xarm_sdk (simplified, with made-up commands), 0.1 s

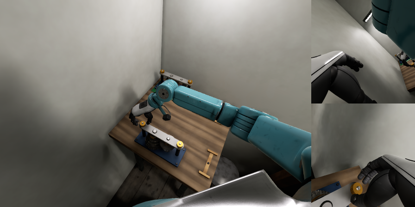R 464 -62 144, 0 0 -100, 32 95 0, 36, tips 15 22 125, 24 72 125, 7 72 125. L 129 362 487, 49 -23 -84, -73 42 -54, 96, tips 15 12 123, 21 -106 124, 4 -106 125. Base. Head -16 50. Camera 96 -21 708, 62 -18 -76, -27 -96 0
right.set_servo_cartesian([463.9, -61.9, 143.6, -179.8, 0.1, 161.3])
right.set_gripper_position(315)
right.move_thumb(14.8, 21.6, 124.5)
right.move_index(24.1, 72.2, 125.4)
right.move_middle(6.7, 72.1, 125.2)
left.set_servo_cartesian([129.1, 361.6, 487.1, -147.2, 2.1, -118.7])
left.set_gripper_position(850)
left.move_thumb(15.1, 12.0, 123.1)
left.move_index(21.2, -105.7, 124.2)
left.move_middle(4.1, -106.2, 125.3)
base.move(0.0, 0.0, 0.0)
head.move(-15.9, 49.8)

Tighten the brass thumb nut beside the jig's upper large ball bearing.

right.set_servo_cartesian([463.9, -61.9, 136.6, -179.8, 0.1, 161.3])
right.set_gripper_position(316)
right.move_thumb(14.4, 20.8, 124.6)
right.move_index(24.0, 72.3, 125.4)
right.move_middle(6.6, 73.1, 125.3)
